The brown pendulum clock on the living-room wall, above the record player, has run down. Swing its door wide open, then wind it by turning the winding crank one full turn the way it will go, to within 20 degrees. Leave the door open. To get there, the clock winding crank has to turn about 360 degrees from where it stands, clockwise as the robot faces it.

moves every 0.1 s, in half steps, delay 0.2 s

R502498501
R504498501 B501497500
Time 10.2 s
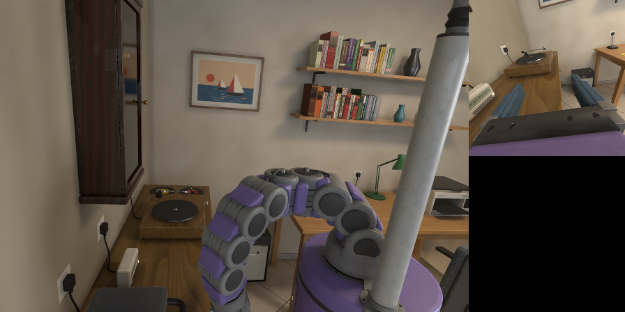C515 R496663472475508597597500525094e504605386

B502490501
B504480503
B506470505
B507462506
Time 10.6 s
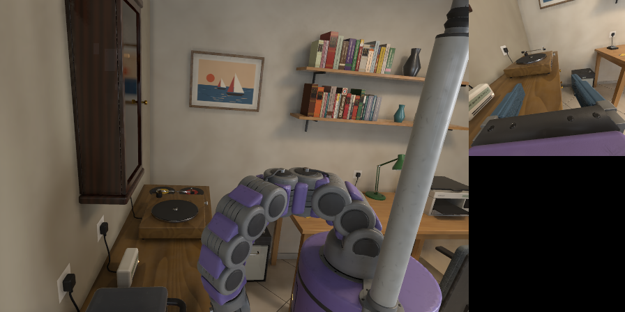C515 R496663474475507597597499525094e504605388

B509454506
B511448507
B512443509
B512439509
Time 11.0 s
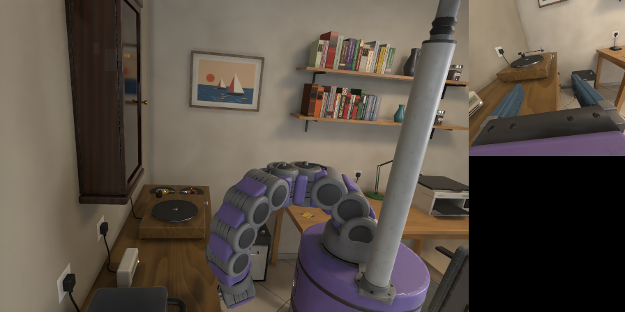C515 R500663491473507596596499527094e508605404

B513436509
B513435509
B513435510
B513437509
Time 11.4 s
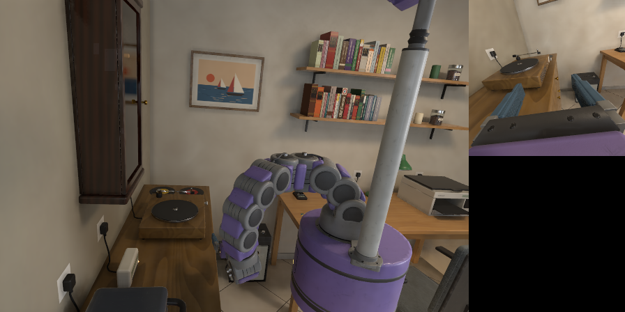C515 R503663516471508595596500529094e514605428

B512441509
B511446508
B510452507
B508459506
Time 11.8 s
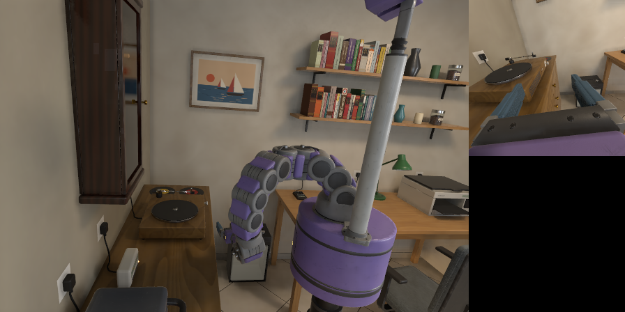C515 R506663541468508594595500532094e519605453

B506468504
B505477503
B503486502
hold
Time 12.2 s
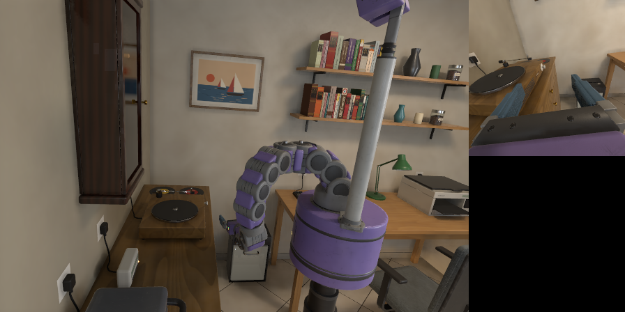C515 R508663556466508594594500534094e523605469

hold
hold
hold
hold
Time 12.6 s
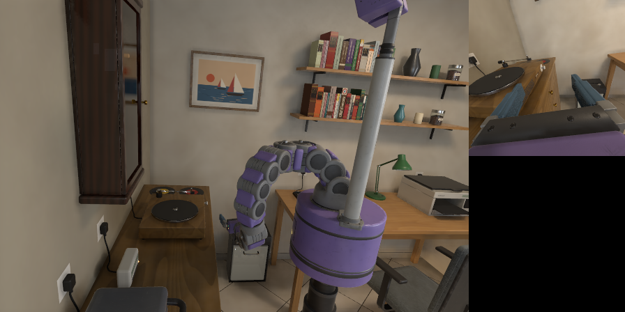C515 R508663557466508594594499534094e523605472

R503498503
hold
R506496507498502499500
R509494510499506497500
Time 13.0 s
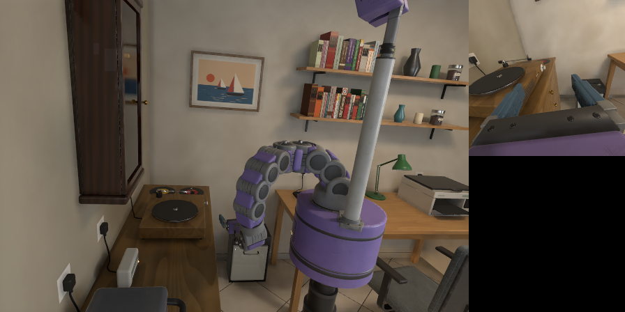C515 R508663557466508594594499534094e523605472

R512494513500508496500
R515494517498510495500
R518494520494514493500
R519492523492518493500
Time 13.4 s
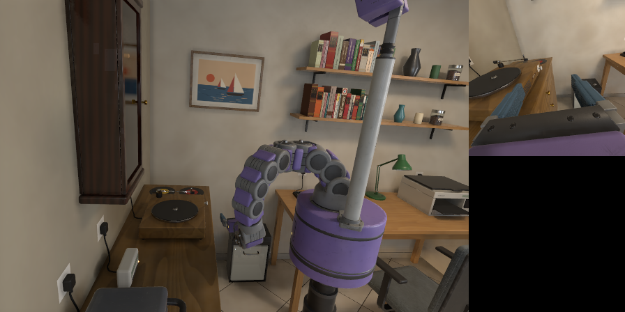C515 R509662559471509595596497529094e522604474

R523490524491520490500
R525492523489520489500
R529494520487522490500e482462523
R530498516482524491500e481458527
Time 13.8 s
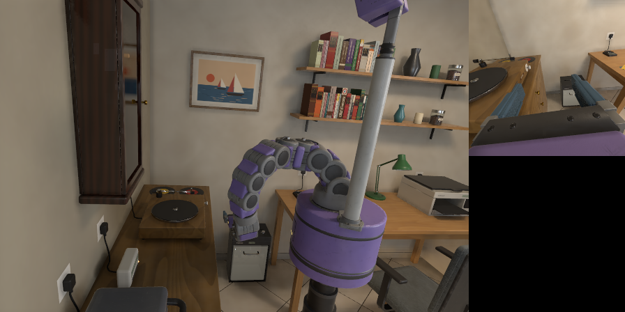C515 R513661564485517597598492517094e517598477

R530500512478524491500e475448531
R528500505473524492500e476444534
R526506495469524492500e477438536
R518506488465522495500e478430541
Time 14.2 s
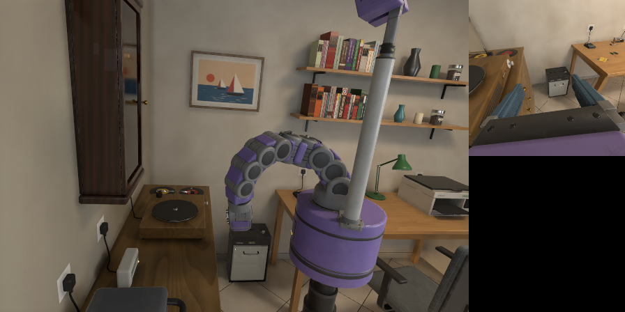C515 R519661567504531595599486501094e513589483

R510508476462520498500e483428538
R501508466458516503500
R488504459455512506500e491418544
R477502448451510509500
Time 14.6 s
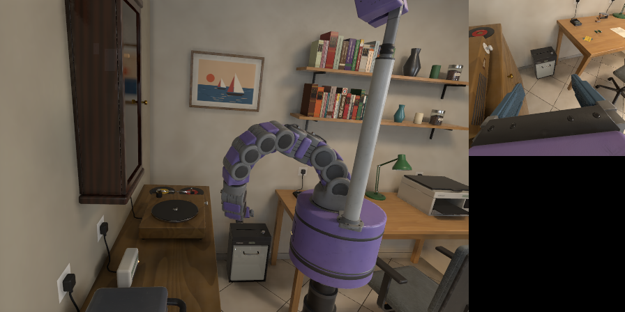C515 R522663562519554582598481490094e509574490

R461498442451506515500
R448490435451502520500
R435476429451498526500
R422464426452494530500e526420538
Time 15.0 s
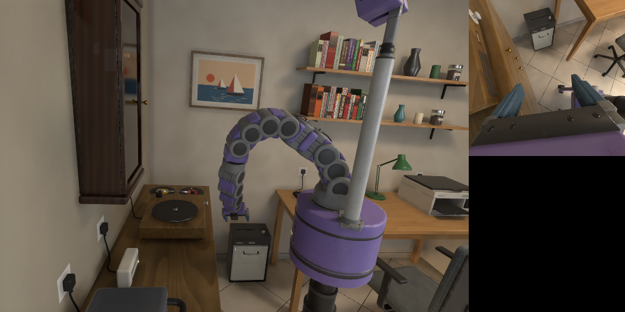C515 R515664550517581556599487490094e509556500

R409448430454490536500e531420536
R398432432458488541500
R394414435463486546500
R393398439468486548500
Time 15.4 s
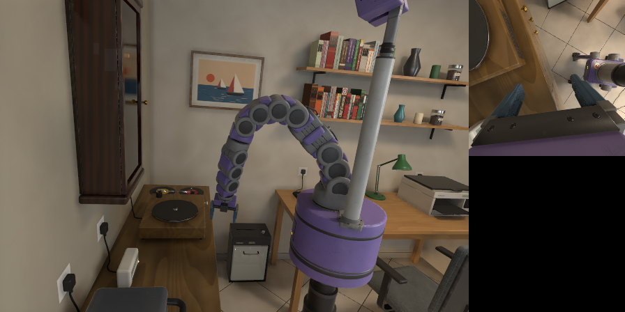C515 R496655534492596526600509497094e514538508

R394382448471486551500
R401368457475486553500e550438548
R410358467481488555500e553444546
R417348476485490554500e552450542
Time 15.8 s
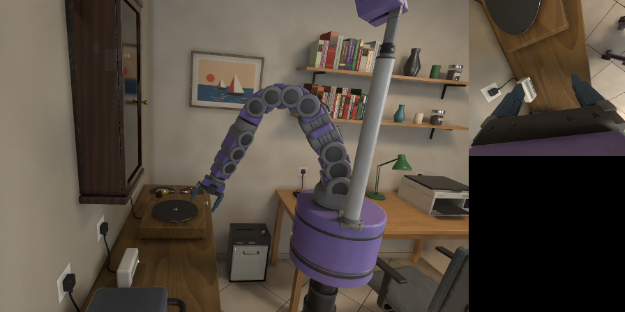C515 R472631521456590502590544502094e524521516

R429342485490494554500e554456538
R443344493492496553500e553462536
R454344501495498550500e549466534
R467348508497498546500e548470532
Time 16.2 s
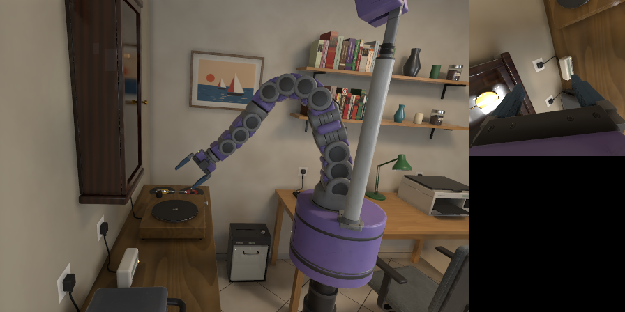C515 R454598516424564491565576501094e536509524

R478354513498500544500e547476529
R487364516498504542500e544482526
R495376517501506537500e539484522
R501386520502506533500e535486520
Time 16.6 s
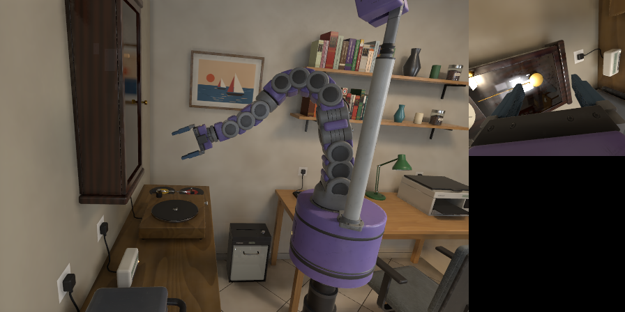C515 R447565518407535491535594500094e547501530

R505400519502506529500e530490516
R509414521501506526500e526492515
R510426519500506522500e521494512
R511442515500504515500e517496511
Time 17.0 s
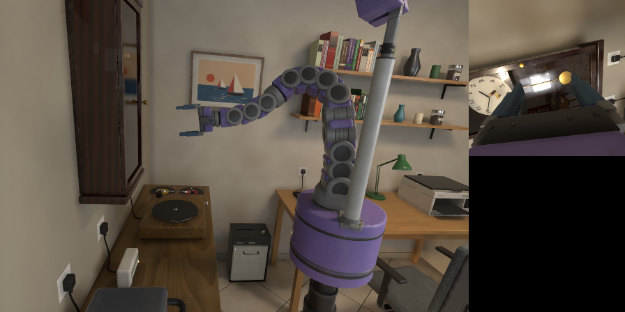C515 R447542522401513496513599500094e556497533

R509456510499504513500e512498507
R508470507501502509500
R505484504
R503492503501500503500
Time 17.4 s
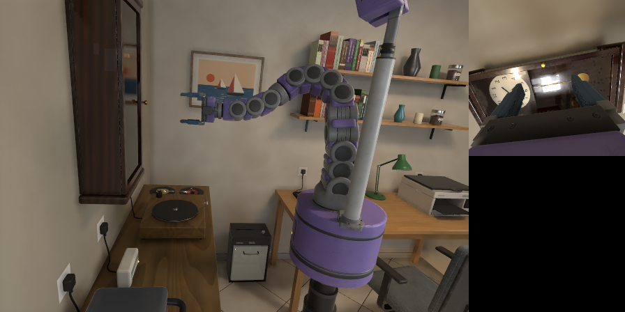C515 R448530524400502499502600500094e561496535

hold
hold
R504498500
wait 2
R506496500
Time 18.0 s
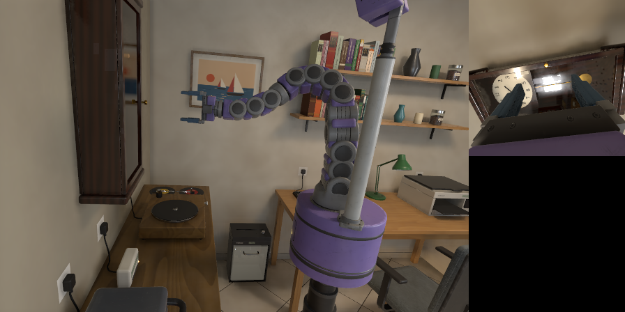C515 R449529525400500499500600500094e561496535

hold
hold
hold
R486496499500500500460
R464496499500500500460
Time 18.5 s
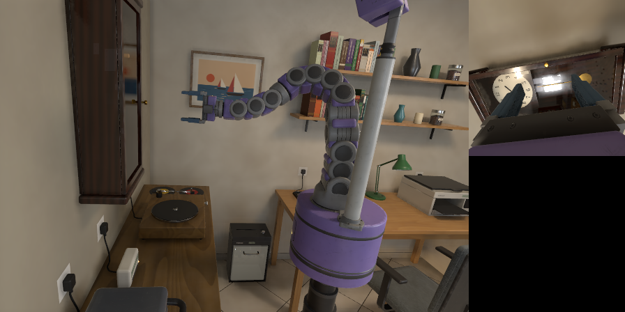C515 R449529525400500499500600500094e562496535

R440496500500502500460
R425496499497502501460
R420496496497502501463e427522489
R419498498
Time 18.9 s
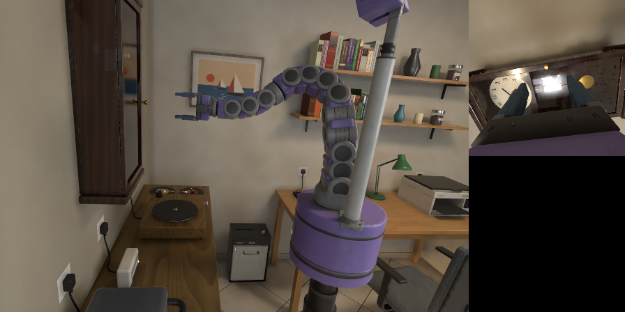C515 R441529525400501500501600500073e554497534

R426492501
R440496500
R452496501
R463494502
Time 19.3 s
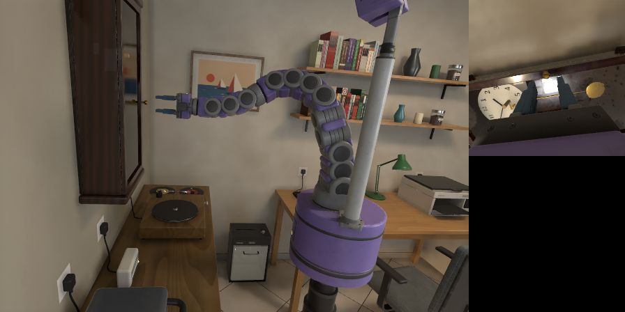C515 R422529524400501500501600499037e539501531

R476496501
R486494503
R496494505
R501498503
